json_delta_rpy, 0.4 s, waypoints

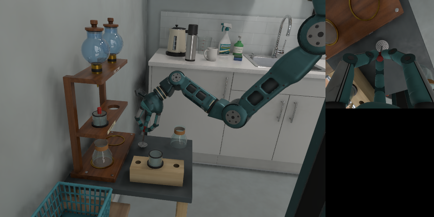R 570 -216 110, 27 -3 -96, -87 -43 -24, 8, tips 0 -12 152, 11 6 152, -12 7 152. Camera 493 678 588, 0 -92 -40, -100 -3 5

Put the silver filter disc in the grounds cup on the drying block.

{"arm": {"position": {"x": -30.9, "y": 103.2, "z": 93.5}, "rotation": {"roll": -0.3, "pitch": 1.0, "yaw": 1.9}, "grip": 0.00, "thumb": {"thumb_x": 0.0, "thumb_y": 11.3, "thumb_z": -5.5}, "index": {"index_x": -15.6, "index_y": -9.0, "index_z": -9.9}, "middle": {"middle_x": 15.8, "middle_y": -8.9, "middle_z": -9.8}}}
